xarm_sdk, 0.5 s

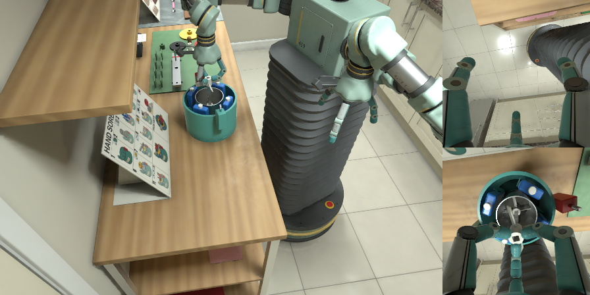R 457 -107 1089, 1 0 -100, -83 -56 -1, 18, tips 0 -18 131, 15 9 131, -15 8 131. L 276 347 1188, 0 0 -100, 1 -100 0, 142, tips 0 82 147, 71 -41 147, -71 -41 147. Base. Camera 838 748 1780, -29 -59 -75, -88 47 -3
right.set_servo_cartesian([457.3, -106.8, 1089.2, -179.2, -0.2, -56.0])
right.set_gripper_position(110)
right.move_thumb(0.0, -17.5, 131.3)
right.move_index(15.0, 8.5, 131.5)
right.move_middle(-14.6, 8.2, 131.4)
left.set_servo_cartesian([276.1, 346.8, 1188.1, 179.9, 0.2, 0.4])
left.set_gripper_position(850)
left.move_thumb(0.0, 82.1, 146.8)
left.move_index(71.1, -41.2, 146.5)
left.move_middle(-71.3, -41.1, 146.7)
base.move(0.0, 0.0, 0.0)

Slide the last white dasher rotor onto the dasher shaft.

right.set_servo_cartesian([456.9, -107.0, 1070.3, -179.2, -0.2, -56.0])
right.set_gripper_position(24)
right.move_thumb(0.0, -1.5, 120.3)
right.move_index(-10.0, -5.4, 106.5)
right.move_middle(11.4, -3.8, 107.4)
left.set_servo_cartesian([276.1, 346.8, 1188.2, 180.0, 0.1, 0.4])
left.move_thumb(0.0, 82.2, 147.0)
left.move_index(71.1, -41.1, 146.6)
left.move_middle(-71.2, -41.0, 146.8)
base.move(0.0, -0.1, 0.0)
